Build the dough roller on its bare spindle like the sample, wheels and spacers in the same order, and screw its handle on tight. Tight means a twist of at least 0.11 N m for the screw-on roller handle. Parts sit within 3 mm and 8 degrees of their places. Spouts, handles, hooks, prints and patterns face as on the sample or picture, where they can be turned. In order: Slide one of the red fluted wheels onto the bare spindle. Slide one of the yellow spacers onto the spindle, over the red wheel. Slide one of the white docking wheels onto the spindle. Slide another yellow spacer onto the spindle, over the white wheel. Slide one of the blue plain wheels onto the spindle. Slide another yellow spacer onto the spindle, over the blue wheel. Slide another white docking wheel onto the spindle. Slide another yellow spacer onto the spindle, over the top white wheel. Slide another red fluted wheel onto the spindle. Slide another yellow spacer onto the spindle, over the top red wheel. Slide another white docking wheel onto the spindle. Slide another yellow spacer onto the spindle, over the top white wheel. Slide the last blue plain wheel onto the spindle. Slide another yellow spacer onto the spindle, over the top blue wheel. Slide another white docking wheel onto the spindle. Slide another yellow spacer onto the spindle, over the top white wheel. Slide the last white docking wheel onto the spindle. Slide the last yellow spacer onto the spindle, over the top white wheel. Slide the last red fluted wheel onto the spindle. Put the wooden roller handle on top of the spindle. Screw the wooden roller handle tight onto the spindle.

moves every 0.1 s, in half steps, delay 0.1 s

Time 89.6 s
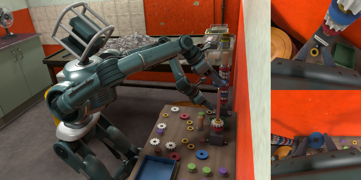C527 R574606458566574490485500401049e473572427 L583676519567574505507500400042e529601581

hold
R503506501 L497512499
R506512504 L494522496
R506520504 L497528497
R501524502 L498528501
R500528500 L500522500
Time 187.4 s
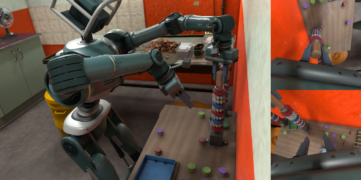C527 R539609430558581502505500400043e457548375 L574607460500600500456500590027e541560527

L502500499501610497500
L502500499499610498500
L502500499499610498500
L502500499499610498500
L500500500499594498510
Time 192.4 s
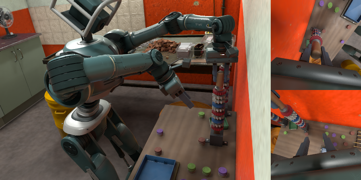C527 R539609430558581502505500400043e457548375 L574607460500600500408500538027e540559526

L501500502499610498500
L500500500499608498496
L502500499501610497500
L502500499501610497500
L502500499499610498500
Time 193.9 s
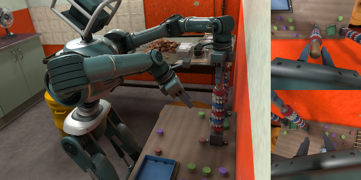C527 R539609430558581502505500400043e457548375 L574607460500600500549500587035e541562527

L500500500499404503500
L498500501499394503500
L500500500500390500500
L500500500500390500500
L500500500500390500500
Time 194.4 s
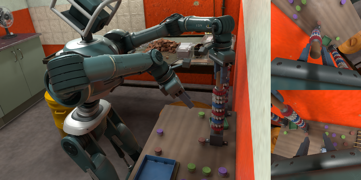C527 R539609430558581502505500400043e457548375 L574608460500600500460500592035e541561526

L500500500498392501500e496486500
L500500500498390501500
L500498500501390502500
L499500498501404502489
L500502500500484500500
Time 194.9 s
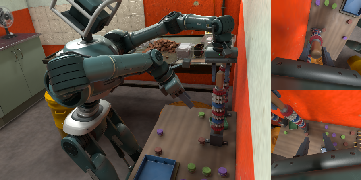C527 R539609430558581502505500400043e457548375 L574607460500600500401500514034e540558526

L500500500499566498500
L500500500499602498500
L500500500500610500500
L500500500500612500496
L500500500499610498500
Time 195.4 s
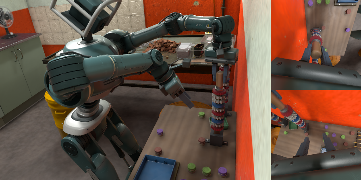C527 R539609430558581502505500400043e457548375 L574607460500600500431500572027e541561526

L500500500499608498500
L502500499499610498500e501500502
L502500499499610498500
L502500499499610498500
L500500500499610498500
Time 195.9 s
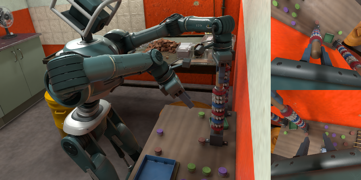C527 R539609430558581502505500400043e457548375 L574608460500600500527500596027e541562526

L500500500499594498510
L500500500499518498508
L502500499500436500500
L500500500500398500500
L500500500500390500500
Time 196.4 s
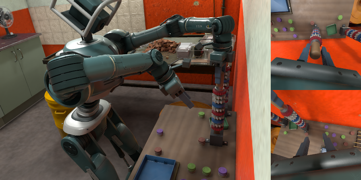C527 R539609430558581502505500400043e457548375 L574608460500600500542500591035e541562526

L500500500500390500500
L500500500498390501500e497486499
L500500500498390501500
L500498500498390501500
L500500500501390502500
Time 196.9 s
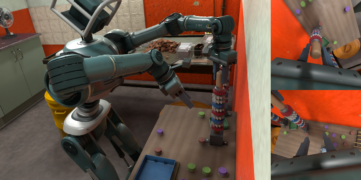C527 R539609430558581502505500400043e457548375 L574608460500600500442500582035e541560527

L500500500501390502500
L500500500500390500500
L500500500500398500500
L500500500498436501500
hold
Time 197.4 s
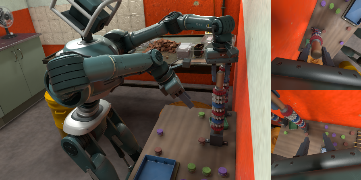C527 R539609430558581502505500400043e457548375 L574607460500600500400500496035e540558526

L500500500500496500500
hold
hold
L500500500500548500489
L500500500500594500500
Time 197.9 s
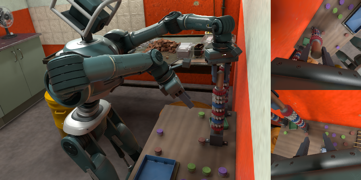C527 R539609430558581502505500400043e457548375 L574607460500600500400500499033e540559526

L500502500500608500500
L500502500499608498500e501502504
L501500502499610498500
L503500501501610497496
L502500499501610497500
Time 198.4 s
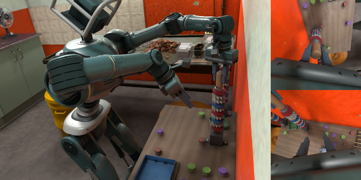C527 R539609430558581502505500400043e457548375 L574607460500600500447500585027e541561527

L502500499501610497500
L500500500499610498500
L500500500499612498500
L502500499499610498500
L502500499499594498510
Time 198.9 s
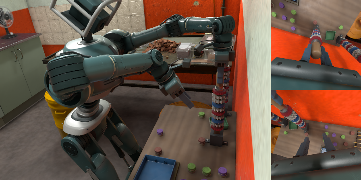C527 R539609430558581502505500400043e457548375 L574608460499600500547500588027e541563526

L500500500499516498508
L500500500499434498500e498490505
L500500500499398498500
L500500500500392500500
L500502500499390503500
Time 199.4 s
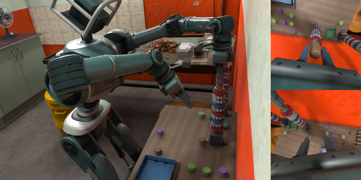C527 R539609430558581502505500400043e457548375 L574608460500600500522500597035e541562526

L500500500498390501500
L500500500500390500500
L500500500500390500500
L499500498500390500500e495486498
L500500500498390501500
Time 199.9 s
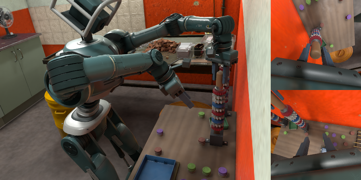C527 R539609430558581502505500400043e457548375 L574608460500600500427500568035e540560526

L500500500499390503500
L500500500501406502489
L500500500500482500500
L500500500499566498500
L500500500499604498500
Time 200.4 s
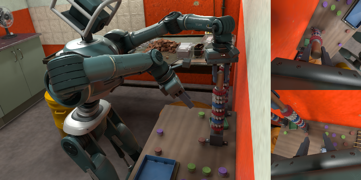C527 R539609430558581502505500400043e457548375 L574608460500600500402500519027e540559526

L502500499500610500500
L502500499499610498496
L500500500499608498500
L500500500499610498500e501502502
L502500499499610498500
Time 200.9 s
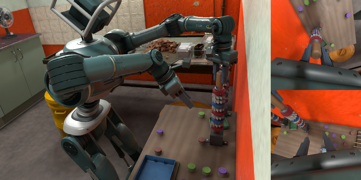C527 R539609430558581502505500400043e457548375 L574608460499600500466500594027e541561526

L502500499499610498500
L500500500499610498500
L500500500499610498500
L502500499499594498510
L502500499499518498508
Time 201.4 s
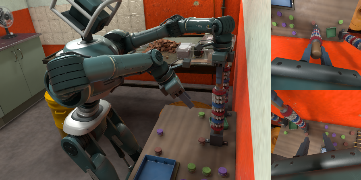C527 R539609430558581502505500400043e457548375 L574608460499600500563500578028e541564526

L500500500500434500500
L500500500500398500500
L500500500498392501500e497484503
L500500500498390501500
L500500500500390500500
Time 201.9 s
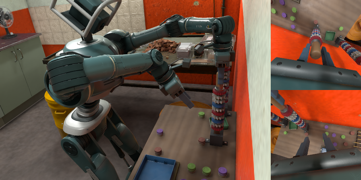C527 R539609430558581502505500400043e457548375 L574608460500600500502500600035e541561527

L497500499500390500500
L500500500500390500500
L501500502499390503500
L500500500499388503500
L500500500500390500500
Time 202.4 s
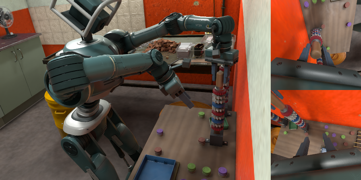C527 R539609430558581502505500400043e457548375 L574608460500600500414500552035e540560526

L500500500500398500500
L500500500500436500500
L500500500500476500500
hold
hold
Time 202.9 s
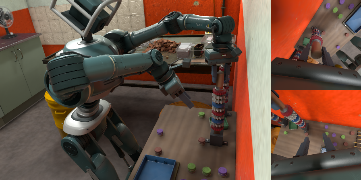C527 R539609430558581502505500400043e457548375 L574608460500600500400500494035e540558526

L500500500500548500489
L500500500500594500500
L500502500500608500500
L500500500499610498500
L501500502499608498500e503500501
